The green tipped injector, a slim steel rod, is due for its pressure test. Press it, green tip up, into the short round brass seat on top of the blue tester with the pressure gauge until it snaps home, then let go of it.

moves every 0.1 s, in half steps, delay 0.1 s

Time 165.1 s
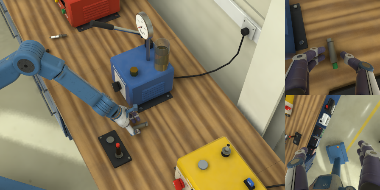C554 R410763331522597507450518415126t500425646i512574647m488574647e317725354 L495853471553584513518504402039t500529646i512473647m488473647e396753480

L487446503
L489442503502502501500
L491458504510510503500
L493478504519520507500
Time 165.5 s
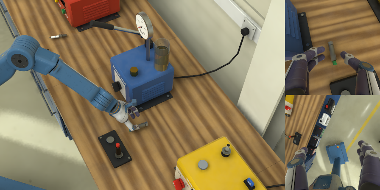C554 R410763331522597507450518415126t500425646i512574647m488574647e317725354 L494844470553584513517504402039t500529645i512473647m488472647e393749481

L495490503526530511500
L495492503531538515500
L495490503535546516500
L495488503536550518500
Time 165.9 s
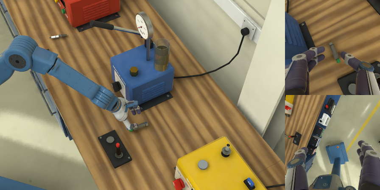C554 R410763331522597507450518415126t500425646i512574647m488574647e317725354 L494841471550585516495521402039t500529645i512472647m488472647e392748479

L493486504537556523500
L493486504538560527500
L495488505536564528500
L495490505531568531500
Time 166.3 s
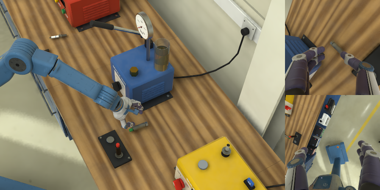C554 R410763331522597507451518415126t500425646i512574647m488574647e317725354 L493838471543588521454541421039t500529645i512472647m488472647e393749476

L495488505528574533500
L495488505526576532500
L494490507521578531500
L494492507516580531500
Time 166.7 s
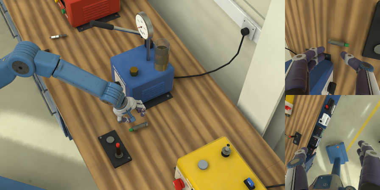C554 R410763331522597507451518415126t500425646i512574647m488574647e317725354 L493836471533592520414538465039t500529645i512472647m488472647e395751475

L494492507512580530500
L494494507509580527500
L494496507504580524500
L492498506501578521500
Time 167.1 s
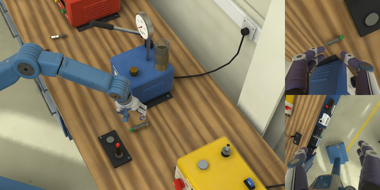C554 R410763331522597507451518415126t500425646i512574647m488574647e317725354 L493835471522597513404519523039t500529645i512472647m488472647e398755477

L492496506498572516500
L492498508496568514500
L490500508495562511500
L488502505495554509500
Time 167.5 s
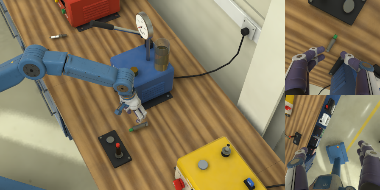C554 R410763331522597507451518415126t500425646i512574647m488574647e317725354 L493835471513599502428508569039t500529645i512472647m488472647e401760479

L486502505494546507500
L484506504495536505500
L484506504497520503500
L484504504499508502500
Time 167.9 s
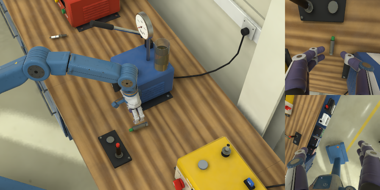C554 R410763331522597507451518415126t500425646i512574647m488574647e317725354 L492835472508600494455509589039t500529645i512472647m488472647e403763481

hold
hold
hold
L487504503
hold
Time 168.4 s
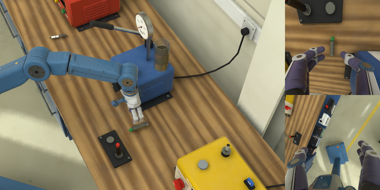C554 R410763331522597507450518415126t500425646i512574647m488574647e317725354 L492835472507600493459509591039t500529645i512472647m488472647e404764481

hold
hold
L487516503
L489534501
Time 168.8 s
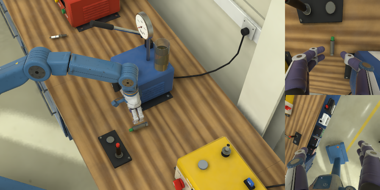C554 R410763331522597507450518415126t500425646i512574647m488574647e317725354 L493836472507600493459509591039t500529645i512472647m488472647e404764481

L492556500
L494570498502500501500
L494570498
L494560498
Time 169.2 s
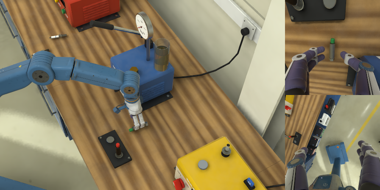C554 R410763331522597507450518415126t500425646i512574647m488574647e317725354 L494848471506600494459508591039t500529645i512472647m488472647e406768480

L492546500
L487534501
L485522502
L484514504
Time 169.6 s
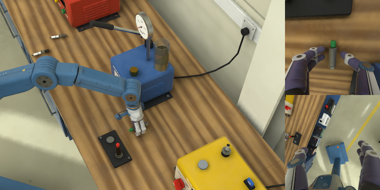C554 R410763331522597507451518415126t500425646i512574647m488574647e317725354 L495856470507600494459508591039t500529645i512472647m488472647e409774479

hold
hold
hold
L485508502t500489501i500512500m500512500
Li500513500
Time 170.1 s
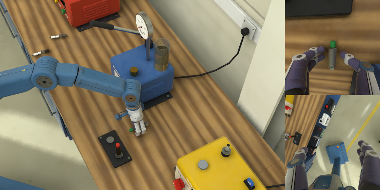C554 R410763331522597507451518415126t500425646i512574647m488574647e317725354 L495857470507600495459508591038t500528645i512473647m488473647e409774479

Lt500489500i500508500m500511500
Lt500492498i500507498m500507498
Lt500486494i500512495m500511495
Lt500486494i500512495m500511495
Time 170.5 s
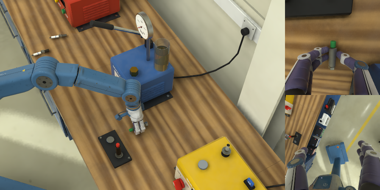C554 R410763331522597507451518415126t500425646i512574647m488574647e317725354 L495857470507600495459508591017t500518645i512484647m488484647e409774479

Li500511496
Lt500485494i500512496m500512496
Li500513496
Lt500484494
hold
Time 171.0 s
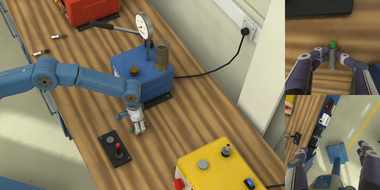C554 R410763331522597507451518415126t500425646i512574647m488574647e317725354 L495857470507600494459508591015t500517645i512485646m488485646e409774479

L482502503t500485494i500512496
L482492503t500486494i500511496m500511496
L484476504
L483458502t500487495i500510496m500510497
L479448501
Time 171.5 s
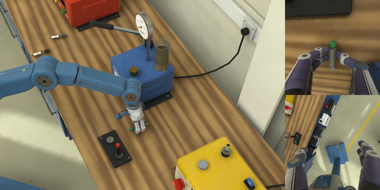C554 R410764331522597507450518415126t500425646i512574647m488574647e317725354 L495854470507600494459508591015t500517645i512485646m488485646e408773479

L477440502t500488495
L479448502501500504500
L479472502i500509497m500509497
L477494502
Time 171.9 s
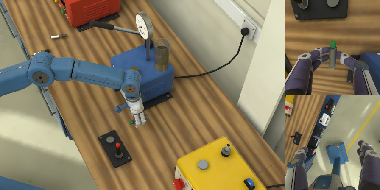C554 R410763331522597507451518415126t500425646i512574647m488574647e317725354 L496840470508600494459508591015t500517645i512485646m488485646e407769479

hold
Lt500489496
hold
hold
hold
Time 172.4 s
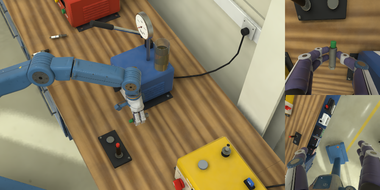C554 R410763331522597507450518415126t500425646i512574647m488574647e317725354 L495839470507600494459508591015t500517645i512485646m488485647e406769479

hold
L476500504508506502500
L476490506514514502500
L476482506518522501500
L476482506523524500500
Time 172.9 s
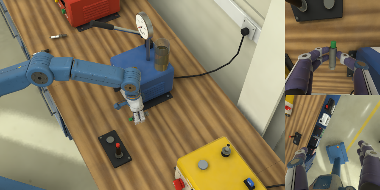C554 R410763331522597507450518415126t500425646i512574647m488574647e317725354 L495837471508600500465503594015t500517645i512485646m488485647e406768478

L475476508527528499500
L475472510529530500500t500489496i500508497m500508497
L475468510533532501500
L478466511537534502500
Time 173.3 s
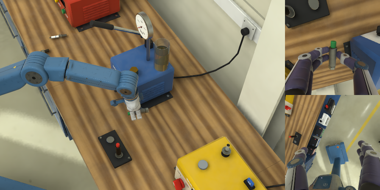C554 R410763331522597507450518415126t500425646i512574647m488574647e317725354 L494830473512598517485485598015t500517645i512485646m488485647e403762474

L480462511541536503500
L480460511542538505500
L482456514544540506500
L483456516547540509500
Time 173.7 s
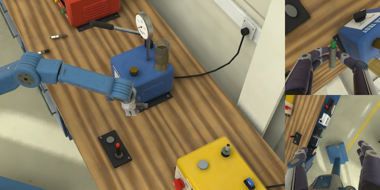C554 R410763331522597507450518415126t500425646i512574647m488574647e317725354 L493821475518589541513457589015t500517645i512485646m488485647e399757469

L485456517549538509500
L486454519553538512500
L488456520554538515500
L488456522553538519500
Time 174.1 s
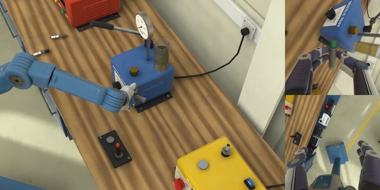C554 R410763331522597507450518415126t500425646i512574647m488574647e317725354 L491812479526572564540431561015t500517645i512485646m488484647e395752463

L489458524552536521500
L488460528554534523500
L490464530553532525500
L492466531551530526500
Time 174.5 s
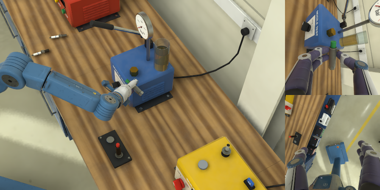C554 R410763331522597507450518415126t500425646i512574647m488574647e317725354 L491803484536549579563424518015t500517645i512485646m488484647e391748460

L493468533546528527500
L492470535546526527500
L492472537545524527500
L492476537542522528500
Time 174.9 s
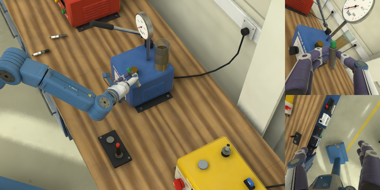C554 R410763331522597507450518415126t500425646i512574647m488574647e317725354 L490796491545529585577439480015t500517645i512485646m488484647e388745463

L494478538538520527500
L494480538535518524500
L493480540533518524500
L494482538529516522500
